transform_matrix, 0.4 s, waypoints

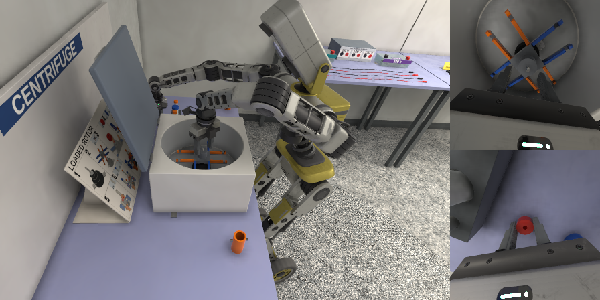R 498 -509 759, 0 0 -100, 86 50 0, 32. L 387 -49 920, 0 0 -100, -91 -42 0, 54. Base. Camera 644 703 1585, -32 -70 -64, -94 34 10
right matrix: -0.503 0.864 0.001 0.498 0.864 0.503 0.002 -0.509 0.002 0.002 -1.000 0.759; gripper: 0.032
left matrix: 0.415 -0.910 0.001 0.387 -0.910 -0.415 0.005 -0.049 -0.004 -0.003 -1.000 0.920; gripper: 0.054
base: 0.000 0.000 0.000

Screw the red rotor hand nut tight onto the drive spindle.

right matrix: -0.503 0.864 0.001 0.498 0.864 0.503 0.001 -0.509 0.001 0.001 -1.000 0.760; gripper: 0.024
left matrix: 0.551 -0.835 0.003 0.381 -0.835 -0.551 0.003 0.028 -0.001 -0.004 -1.000 0.969; gripper: 0.072
